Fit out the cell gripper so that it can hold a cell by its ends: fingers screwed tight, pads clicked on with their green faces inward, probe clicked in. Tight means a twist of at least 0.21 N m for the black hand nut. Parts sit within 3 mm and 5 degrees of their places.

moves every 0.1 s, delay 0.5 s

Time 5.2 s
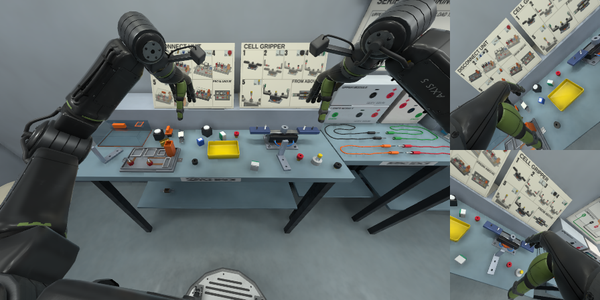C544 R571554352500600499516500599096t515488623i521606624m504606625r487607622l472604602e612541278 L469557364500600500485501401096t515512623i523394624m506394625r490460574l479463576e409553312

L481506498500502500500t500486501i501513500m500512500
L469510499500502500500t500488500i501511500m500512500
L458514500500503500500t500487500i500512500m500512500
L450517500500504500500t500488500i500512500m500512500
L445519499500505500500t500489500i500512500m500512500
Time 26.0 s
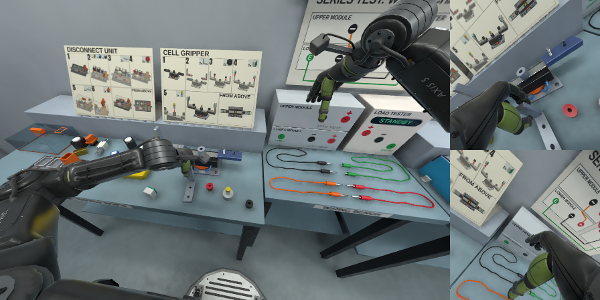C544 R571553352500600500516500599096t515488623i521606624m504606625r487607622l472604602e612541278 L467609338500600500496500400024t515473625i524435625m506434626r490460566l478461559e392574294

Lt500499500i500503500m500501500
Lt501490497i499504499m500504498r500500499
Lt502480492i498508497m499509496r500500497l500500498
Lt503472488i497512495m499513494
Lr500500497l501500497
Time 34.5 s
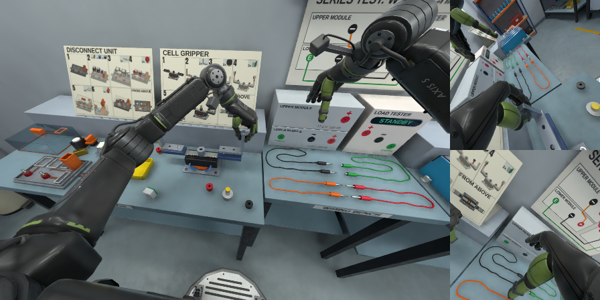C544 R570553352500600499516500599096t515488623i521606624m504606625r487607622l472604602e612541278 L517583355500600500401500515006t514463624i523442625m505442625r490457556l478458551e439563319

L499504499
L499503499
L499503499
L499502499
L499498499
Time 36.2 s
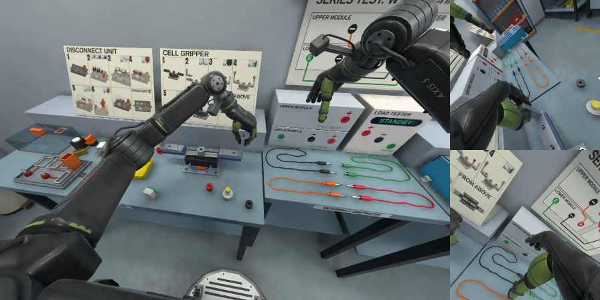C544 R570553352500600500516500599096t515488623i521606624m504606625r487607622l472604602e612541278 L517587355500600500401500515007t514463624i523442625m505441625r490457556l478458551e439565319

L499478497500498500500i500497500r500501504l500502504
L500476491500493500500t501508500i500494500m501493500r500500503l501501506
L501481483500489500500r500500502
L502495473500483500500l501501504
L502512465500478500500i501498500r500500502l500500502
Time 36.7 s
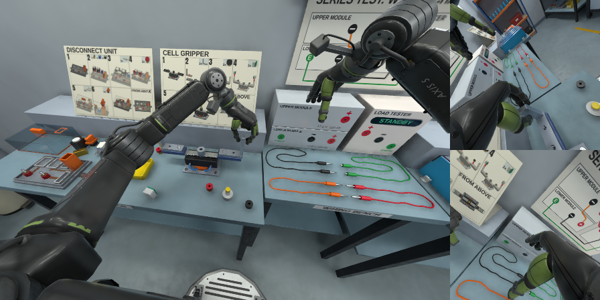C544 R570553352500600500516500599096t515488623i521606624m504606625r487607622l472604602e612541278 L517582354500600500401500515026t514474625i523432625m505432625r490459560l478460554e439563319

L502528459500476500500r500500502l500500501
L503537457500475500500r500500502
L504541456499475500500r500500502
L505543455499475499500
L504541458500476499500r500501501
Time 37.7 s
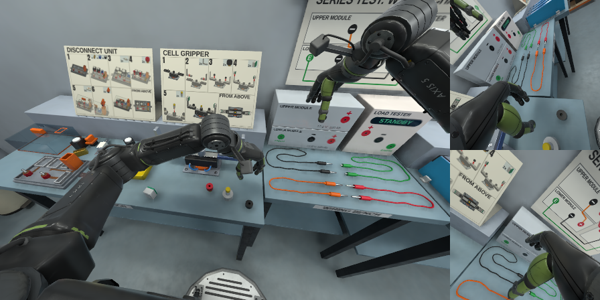C544 R571553352500600499516500599096t515488623i521606624m504606625r487607622l472604602e612541278 L520603319500600500418500442040t515481625i524426625m506426626r490460566l479461559e428578314

L499503498
hold
hold
hold
L499501499t500497499i499501500m500502499
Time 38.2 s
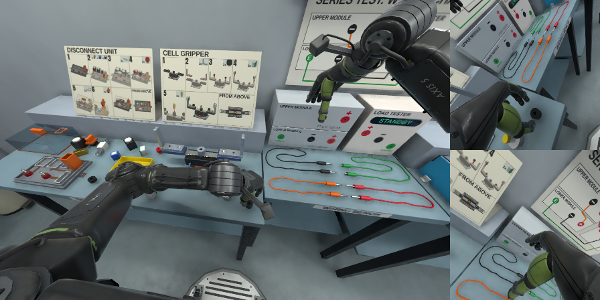C544 R571553352500600499516500599096t515488623i521606624m504606625r487607622l472604602e612541278 L521613312500600500431501428040t515481625i524426625m506426626r490460566l479461559e432587311

L499504499t500490499i499504500m500505499r500499498l500500499
L500510500500501500500t500496500i500501500m500502500r500499500l501500500
L500514500t501491498i500504499m500505499r500500498l500500499
L499515499t500504500i501500500m500499500r500500501l500500501
L499514499e497503497
L499509500500500500500t499506501i500499501
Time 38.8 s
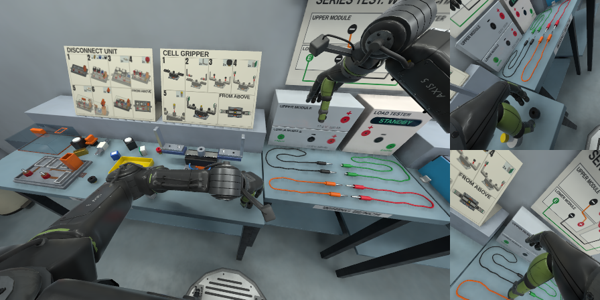C544 R570553352500600500516500599096t515488623i521606624m504606625r487607622l472604602e612541278 L521615312500600500431500428035t515477624i523427625m506428625r490460566l479461559e432588310

L499504499
L499501499
hold
Lt500495501i500506500m500504501
hold
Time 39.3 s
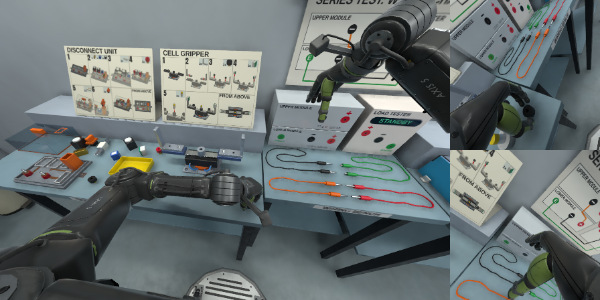C544 R571553352500600500516500599096t515488623i521606624m504606625r487607622l472604602e612541278 L522622312500600500430500428034t515477624i524428625m506428625r490459566l479461560e431591308

Lt500495500i500506500m500505500
Lt500494500i500506500m500506500
Lt500494500i500506500m500506500
Lt500499500i500501500m500505500
Lt501493498i499505499m500503499
Lt502481494i498509497m500507497r500500498l500500498
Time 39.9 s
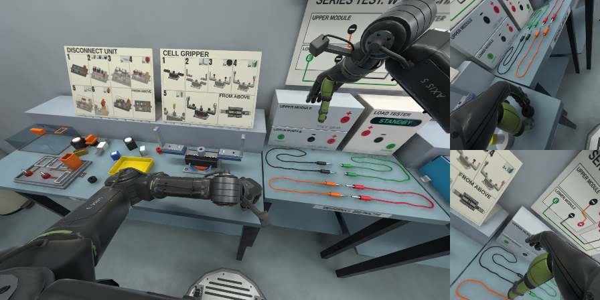C544 R571554352500600500516500599096t515488623i521606624m504606625r487607622l472604602e612541278 L522622312500600500430500428026t515474625i524434626m506432626r490459566l479461560e430591308

Lt503471489i498514495m499511494r500500497l501500497
Lt503470488i498515494m499513493
Li498516494m499514493r500500497l501499497
Lr500500497
Lm500514494l500500498
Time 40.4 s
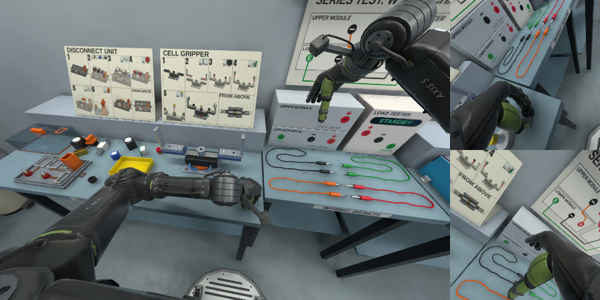C544 R571554352500600500516500599096t515488623i521606624m504606625r487607622l472604602e612541278 L522622312500600500430500428021t515473625i524437626m506436626r490459566l479461560e430591308

L499496499r500500497l500500498
L499492499
L499486499r500499497l500499498
L499482499
L500485499
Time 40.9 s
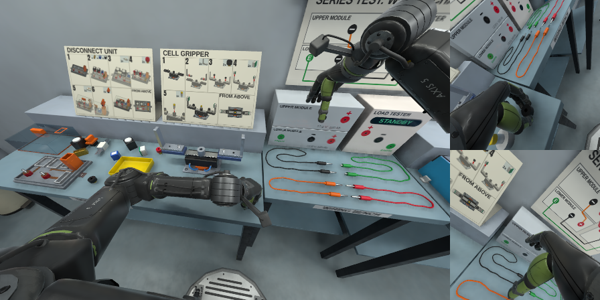C544 R571553352500600500516500599096t515488623i521606624m504606625r487607622l472604602e612541278 L522622312500600500430500428018t515470624i525438626m505436625r490460561l479460555e430591308

L500490499r499499498l500499498
L499494500
hold
L499499499
hold
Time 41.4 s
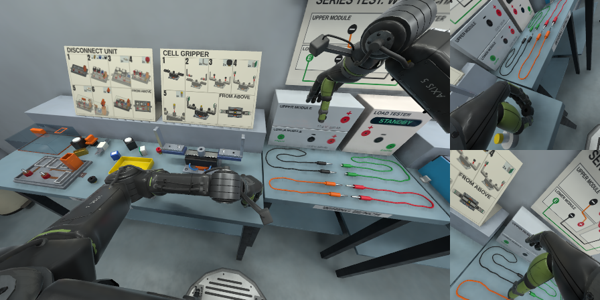C544 R570553352500600500516500599096t515488623i521606624m504606625r487607622l472604602e612541278 L522616312500600500430500428018t515470624i525438626m506436625r491459557l479459552e432588310

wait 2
L498495501500497500500
L497489504500494500500
L495480508500489500500
L493472512500484500500
L491466518500479500500e513481511
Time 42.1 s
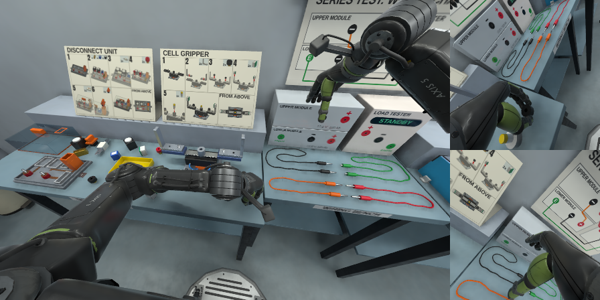C544 R570553352500600500516500599096t515488623i521606624m504606625r487607622l472604602e612541278 L522615312500600500430500428018t515470624i525438626m506436625r490458556l478458551e432588310

L488466523500475501500t504471489i496516494r500499500e510468515
L484472529501474501500e501458515
L482479534501474500500e493454512
L479487539500473500500e490457508
L477493542500473500500e490460505
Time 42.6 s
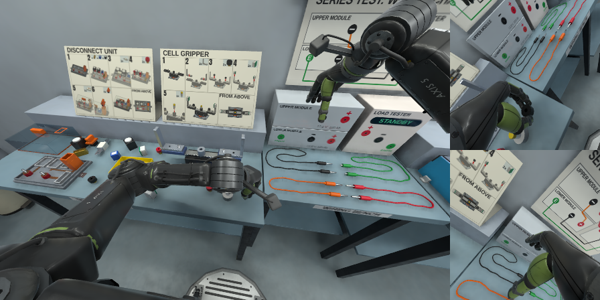C544 R571553352500600500516500599096t515488623i521606624m504606625r487607622l472604602e612541278 L519603318501600499450500414018t515470624i525438626m506436625r490458556l478458551e436582314

L476496544501473500500e492465503
L478495542501474500500e499477502
L480495537501477500500e502487501
L484497530500482500500e503487501
L488496522501487500500e503488501
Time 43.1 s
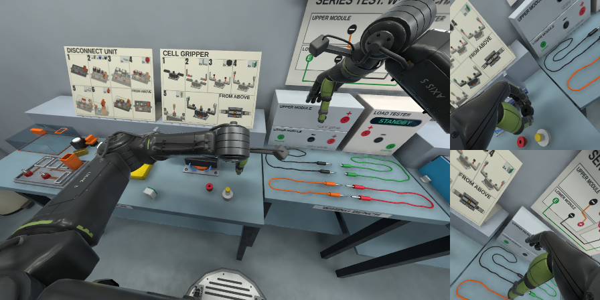C544 R570554352500600500516500599096t515488623i521606624m504606625r487607622l472604602e612541278 L511594335501600500493500400018t515470624i524438626m506436625r490457556l478458551e433560319

L493499512501492500500
L497499504
hold
hold
hold
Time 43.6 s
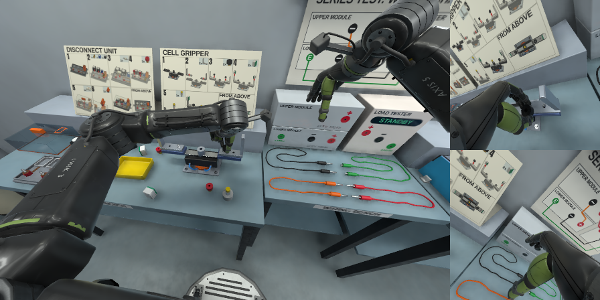C544 R570553352500600500516500599096t515488623i521606624m504606625r487607622l472604602e612541278 L501592356501600500534500406018t515470624i524438626m506436625r490457556l478458551e433550320

L499499499
L499501498
L500503498
L500503498
L499503499
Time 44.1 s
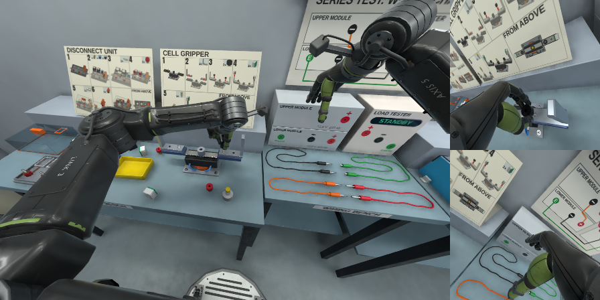C544 R571554352500600500516500599096t515488623i521606624m504606625r487607622l472604602e612541278 L500592358501600501539501408018t515470624i524438626m506436625r490457556l478458551e434551320

L499503499
L499504499
L499504499
L499503499
L499503499
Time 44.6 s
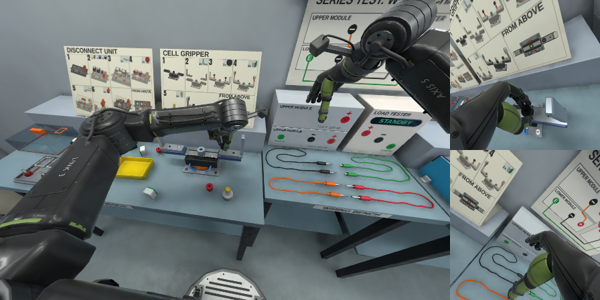C544 R570554352500600500516500599096t515488623i521606624m504606625r487607622l472604602e612541278 L500594357501600501538501408018t515470624i524438626m506436625r490457556l478458551e434551320

L499503499
L499501499501499500500
hold
hold
L498501499499520500500t504478493i498512496m500511496
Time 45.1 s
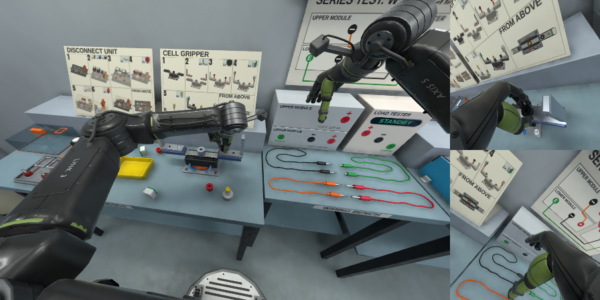C544 R570554352500600500516500599096t515488623i521606624m504606625r487607622l472604602e612541278 L500597357501600501539501408018t515470624i524438625m506436625r490457556l478458551e434553320

L498502499500541500500t501492498i499504499m500504499e465497492
L498502499500549500500t500499500i500501500m500501500
L499502498500549500500t499499500i500501500m499500500
L499502498500549500500i500501500m500501500
L499501498500548500500m500501500
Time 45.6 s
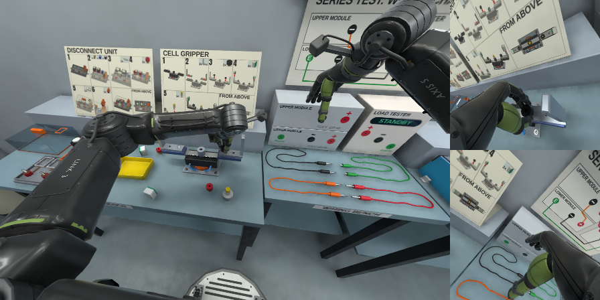C544 R570554352500600500516500599096t515488623i521606624m504606625r487607622l472604602e612541278 L500597358501600501529501404018t515471624i524438625m506437625r490457556l478458551e431553319

L499500499501546500500e483497492
L499499499501543499500t499497499i499503499
L499498499501541499500t500496499
L499499499500541499500t500496499i499504499m500502499
L500499499500541500500m501502499r500501502l500501502
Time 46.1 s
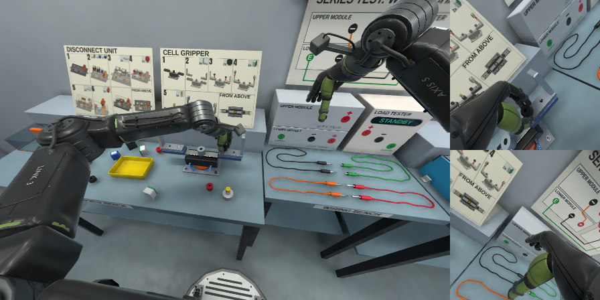C544 R571553352500600499516500599096t515488623i521606624m504606625r487607622l472604602e612541278 L500597357500600501442501418022t515473625i525436626m506436626r490457556l478458551e413553313

L500499499501544500500t501494499i499505499m501503499r500502510l501503508
L499499499501548500500t501490498i499507498m500504499r500502507l501502506
L499498499500549500500t501487497i499508498m500505498r500500501l501500501e542502514
L500498499501548500500t500492498i499505499m500504499r500500498l500500498
L500498499501549500500t500499500i500501500m500501500
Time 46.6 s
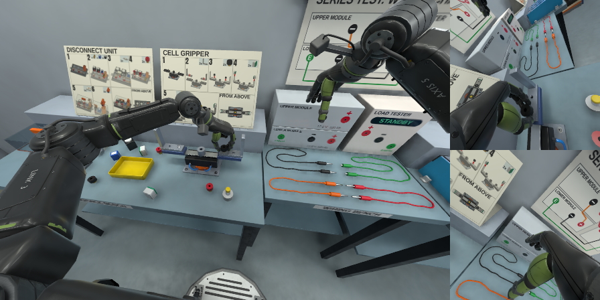C544 R571553352500600499516500599096t515488623i521606624m504606625r487607622l472604602e612541278 L500597357500600501400501491021t515472625i524436626m506436625r490458557l478459552e413556313

L499498498501541501500t500502500i500498500m500498500
L499499499500518502500t500504500i500496500m500496500
L498501499499491502500t500506500i500493500m500494500r500500501l500500501e496499500
L497501499499468501500t500504500i500495500m500495500r500500502l500500502
L497500499500454501500t500501499i499498499e450504491
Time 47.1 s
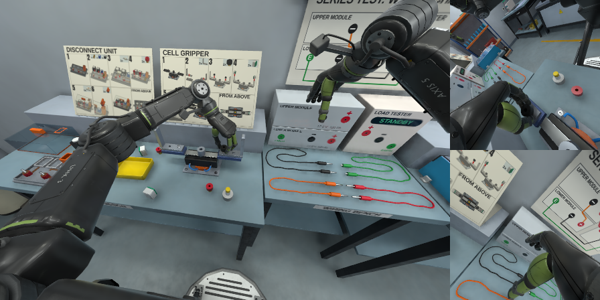C544 R571553352500600499516500599096t515488623i521606624m504606625r487607622l472604602e612541278 L500597357502600501425501566021t515471625i524435626m506436626r490460561l479461555e436557320

L498499499501449500500r500500502l501500502
L499499499501449500500t500499500r500500502
L500498499500451499500i500501500r500500502l500500502
L500498499501454499500r500500502l500500502
L500498498501457499500m500501500e481484492
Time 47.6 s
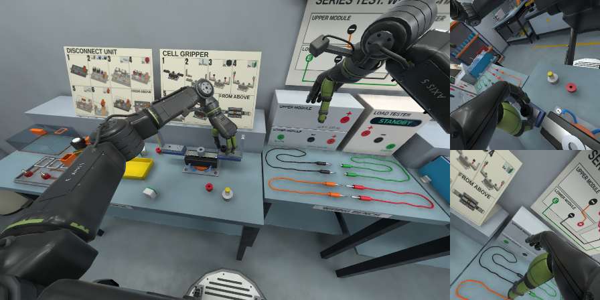C544 R570554352500600499516501599096t515488623i521606624m504606625r487607622l472604602e612541278 L500598357499600500408499539032t515477624i524429626m506430626r490460563l478461557e429557318

Re499500501 L500499498500458499500e491487496
L500499498500458500500
L500499499500458500500
L501499499500457500500
L501499499500454501500
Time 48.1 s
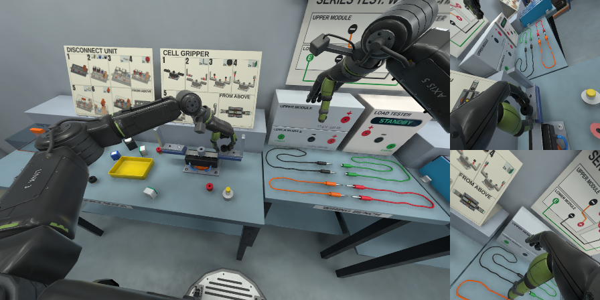C544 R571553352500600500516500599096t515488623i521606624m504606625r487607622l472604602e612541278 L500598357499600500408500461031t515476625i523430626m506430626r490460566l479461560e411553313

L500499499500450501500
L500498499501449501500
L500499499501449501500
L500499499500448501500e549497510
L500500499499448501500e550483507
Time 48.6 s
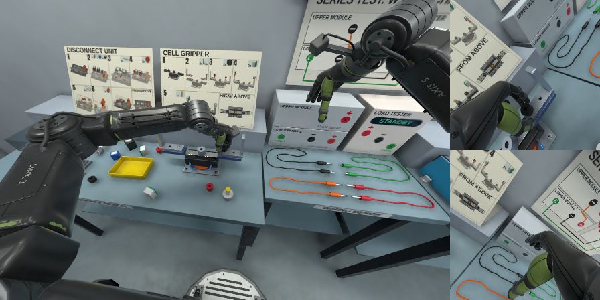C544 R571553352500600499516500599096t515488623i521606624m504606625r487607622l472604602e612541278 L500598357500600500474500403031t515476625i523430626m506431626r490460566l479461560e416550315

L499499499499448501500e550472503
L498499498500448501500e550471499
L499497499500448501500e547472494
L499498499500449501500t500494500i500506500m500506500e546482492
L499497500501449500500e541499494
